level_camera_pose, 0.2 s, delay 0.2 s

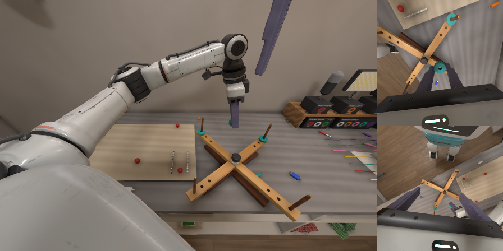R 170 53 166, 0 100 0, -81 0 58, 128. L 183 309 393, 23 97 -5, 17 1 99, 39. Base. Head 36 40. Camera 527, 0 64 76, 100 0 0
R542513291500600500419500558128 L546577348523597495517501599039 B500500500 E500500

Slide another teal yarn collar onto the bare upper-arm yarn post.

L563577330523597493526501597029
